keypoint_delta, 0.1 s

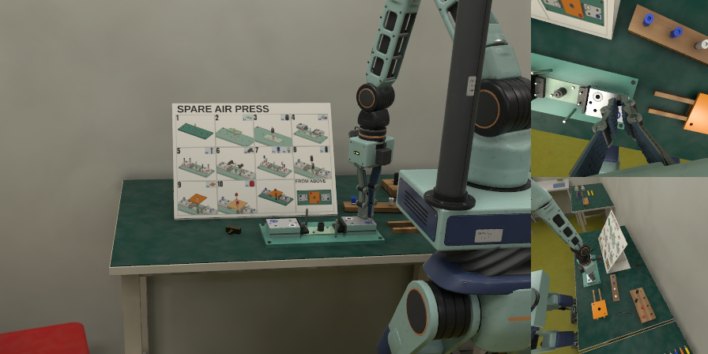R 262 590 1487, 0 100 0, 79 0 61, 8. Base. Camera 649, 1 33 95, 100 -3 0

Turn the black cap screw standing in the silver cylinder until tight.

R498500498500500514495500485 B500500500
